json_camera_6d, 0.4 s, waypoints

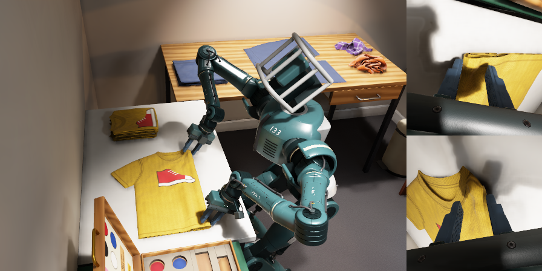R -60 65 1621, -53 73 43, 82 31 48, 34. L 19 302 1330, -51 74 45, -84 -30 -46, 34. Base. Camera 1100, 4 -78 -63
{"right": {"position": [-0.060, 0.065, 1.621], "rotation": [-0.216, -0.607, 0.764, 0.823, 0.308, 0.477], "gripper": 0.034}, "left": {"position": [0.019, 0.302, 1.330], "rotation": [0.202, 0.607, -0.768, -0.837, -0.301, -0.458], "gripper": 0.034}, "base": [0.000, 0.000, 0.000]}

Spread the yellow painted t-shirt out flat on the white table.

{"right": {"position": [-0.056, 0.048, 1.610], "rotation": [-0.213, -0.607, 0.766, 0.907, 0.169, 0.386], "gripper": 0.042}, "left": {"position": [0.023, 0.286, 1.318], "rotation": [0.202, 0.607, -0.769, -0.920, -0.152, -0.361], "gripper": 0.042}, "base": [0.000, 0.000, 0.000]}
